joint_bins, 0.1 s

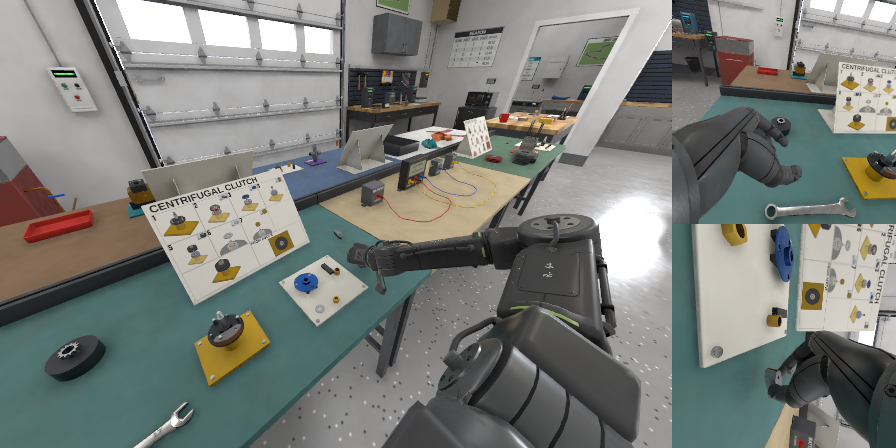R joints 13 93 -41 116 14 -37 30, 475 -481 44, 32 -62 -72, 89 46 0, 7, tips 13 24 104, 13 51 106, 5 37 58, -8 34 52, -17 32 46. L joints 66 96 -68 139 68 -32 88, 432 231 203, 20 -72 -67, -97 -26 -1, 18, tips 13 -18 105, 12 -61 106, 5 -37 62, -8 -33 55, -18 -33 50. Torso joints 653. Base. Camera 119 -60 544, 63 -55 -54, -66 -75 0

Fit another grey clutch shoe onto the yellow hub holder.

133 120 133 137 135 115 116 0 128 128 128 128 128 128 128 128 128 128 128 128 128 128 128 128 128 128 128 128 128 128 57 128 128 128 128 128 128 128 128 128 128 128 128 128 128 128 128 128 128 128
